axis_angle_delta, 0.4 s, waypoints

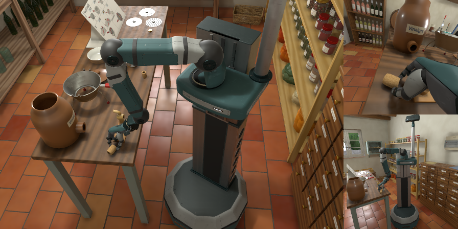R 350 -336 24, 47 4 -88, 8 -100 0, 15, tips 15 26 124, 16 68 125, 7 44 66. Base. Camera 829 414 1186, -52 -41 -75, -57 82 -5

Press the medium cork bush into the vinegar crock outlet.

position: 0.7 -1.4 3.3; rotation: 0.71 -0.19 -0.67 7.8; gripper: 0.0; thumb: 0.1 1.3 -0.3; index: 0.2 -1.3 -0.3; middle: 0.0 0.0 -0.2
base: 0.0 0.0 0.0
